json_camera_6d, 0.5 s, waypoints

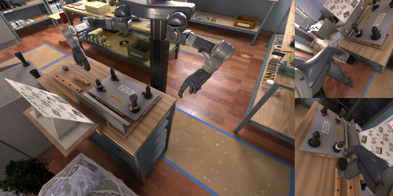R -434 -226 1017, 3 66 75, 50 64 -59, 41, tips 15 17 124, 24 73 126, 6 73 126, -10 43 56, -22 41 51. L 222 -35 739, 4 66 75, 92 -32 24, 96, tips 15 12 123, 23 -106 124, 6 -106 125, -10 -40 66, -22 -39 60. Base. Camera 1605, -4 -67 -75
{"right": {"position": [-0.434, -0.226, 1.017], "rotation": [0.865, -0.394, 0.311, 0.501, 0.636, -0.588], "gripper": 0.041, "thumb": [0.015, 0.017, 0.124], "index": [0.024, 0.073, 0.126], "middle": [0.006, 0.073, 0.126], "ring": [-0.010, 0.043, 0.056], "little": [-0.022, 0.041, 0.051]}, "left": {"position": [0.222, -0.035, 0.739], "rotation": [-0.398, -0.676, 0.620, 0.917, -0.322, 0.237], "gripper": 0.096, "thumb": [0.015, 0.012, 0.123], "index": [0.023, -0.106, 0.124], "middle": [0.006, -0.106, 0.125], "ring": [-0.010, -0.040, 0.066], "little": [-0.022, -0.039, 0.060]}, "base": [0.000, 0.000, 0.000]}

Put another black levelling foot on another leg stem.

{"right": {"position": [-0.263, -0.193, 0.942], "rotation": [0.813, -0.457, 0.360, 0.581, 0.589, -0.562], "gripper": 0.027, "thumb": [0.015, 0.033, 0.122], "index": [0.023, 0.065, 0.125], "middle": [0.006, 0.064, 0.123], "ring": [-0.011, 0.043, 0.056], "little": [-0.021, 0.041, 0.051]}, "left": {"position": [0.223, -0.035, 0.740], "rotation": [-0.398, -0.676, 0.620, 0.917, -0.322, 0.237], "gripper": 0.096, "thumb": [0.015, 0.012, 0.123], "index": [0.023, -0.106, 0.124], "middle": [0.006, -0.106, 0.125], "ring": [-0.010, -0.040, 0.066], "little": [-0.021, -0.039, 0.059]}, "base": [0.000, 0.000, 0.000]}
